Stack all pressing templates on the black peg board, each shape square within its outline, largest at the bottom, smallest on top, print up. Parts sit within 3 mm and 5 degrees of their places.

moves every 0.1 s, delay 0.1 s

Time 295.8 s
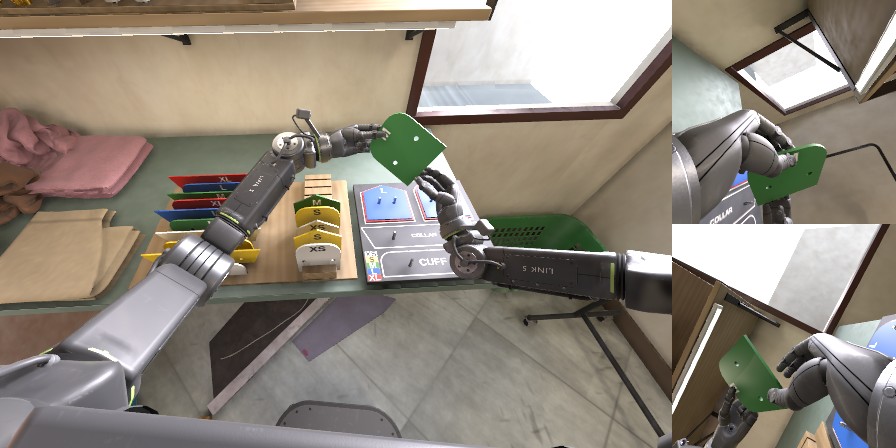C551 R543595359422466553556500583024t513521605i518557605m503558605r489558602l477560592e606570277 L522580374590476465459474413000t513466604i520456605m505456604r491464547l482464542e439597302 E504551

R484492509i500495500l500495500
R489495505t500506500i500494500m500495500r500494500l500494500
Rt500505500i500494500m500495500r500494500l500494500
Rt500505500i500494500m500495500r500494500l500494500
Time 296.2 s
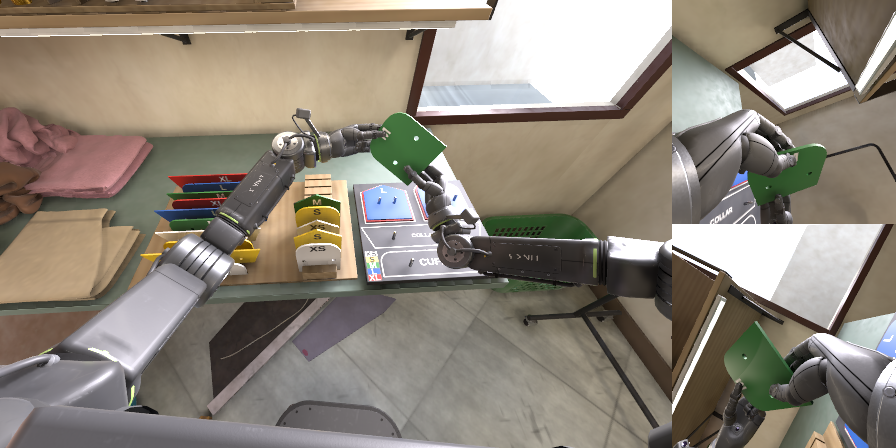C551 R538593362422466553556500583012t513528605i518552606m503553605r489552602l477555592e604569280 L522580374590476465459474413000t513466604i520456605m505456604r491464547l482464542e439597302 E504551

Rt500505500i500494500m500495500r500494500l500494500
Rt500506500i500494500m500495500r500494500l500494500
Rt500501499i500499499m500495500l500495500
Rm500495500
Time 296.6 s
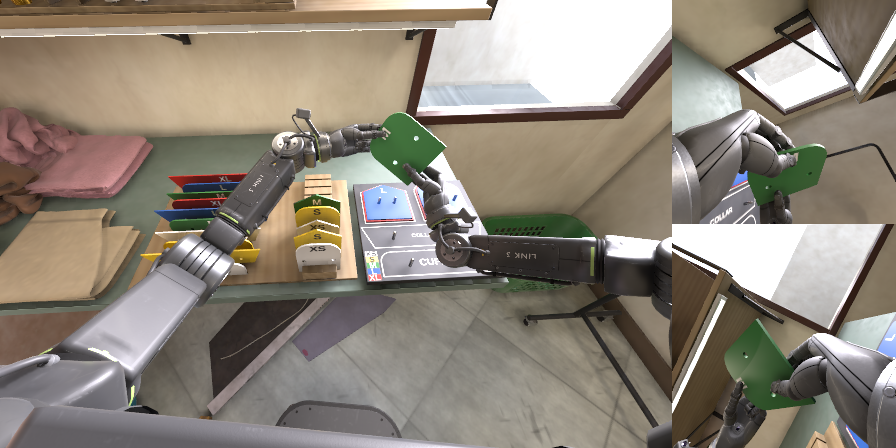C551 R538592362422466553556500583003t513532605i518547607m503547605r489545603l476547592e604569280 L522580374590476465459474413000t513466604i520456605m505456604r491464547l482464542e439597302 E504551

Rt501512496i499492497m500499499r500495500l500495500
Rt502527489i498484494m500496497
Rt505538479i498477490m501493495 Lt504473486i496515493m499512493
R500500500t505538476i499475487m501490494r502494497 L500500499t501490497i499505498m500504498
